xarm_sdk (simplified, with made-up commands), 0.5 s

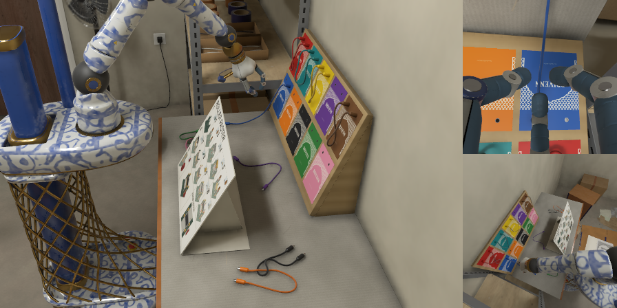R 617 161 163, 45 9 -89, 33 91 26, 22, tips 0 -19 147, 17 10 147, -17 10 147. Base. Camera 331 -1384 963, 10 81 -57, 99 -13 -1
arm.set_servo_cartesian([616.7, 160.7, 163.2, 163.5, 22.1, 153.5])
arm.set_gripper_position(133)
arm.move_thumb(0.0, -18.6, 146.6)
arm.move_index(16.7, 9.6, 146.9)
arm.move_middle(-16.9, 9.7, 146.6)
base.move(0.0, 0.0, 0.0)

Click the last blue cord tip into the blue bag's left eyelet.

arm.set_servo_cartesian([574.6, 172.2, 124.3, 175.0, -0.8, 126.8])
arm.set_gripper_position(136)
arm.move_thumb(0.0, -19.0, 147.2)
arm.move_index(17.3, 10.3, 146.5)
arm.move_middle(-17.5, 10.4, 146.2)
